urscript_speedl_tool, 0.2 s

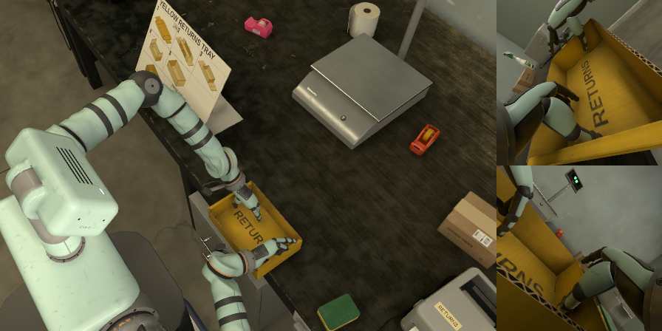R 94 1210 503, 55 82 18, 71 -57 41, 57, tips 12 -6 102, 13 90 103, 5 37 62. L 3 1249 646, 1 100 1, -83 1 56, 50, tips 16 3 104, 12 -82 105, 5 -36 63. Base. Camera 2062, 0 84 55, 100 0 0

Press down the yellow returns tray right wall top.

speedl(in_tool([0.005, -0.027, 0.028, 0.01, 0.00, 0.01]), a=5) # right
rq_move(78) # right
set_thumb([-0.008, 0.002, -0.001]) # right
set_index([0.000, 0.000, 0.000]) # right
set_middle([0.000, 0.000, 0.000]) # right
speedl(in_tool([0.000, 0.002, 0.000, 0.00, 0.00, 0.00]), a=5) # left
rq_move(103) # left
set_thumb([0.000, 0.000, 0.000]) # left
set_index([0.006, 0.002, 0.006]) # left
set_middle([0.000, 0.000, 0.000]) # left
set_base([0.000, 0.000, 0.00])
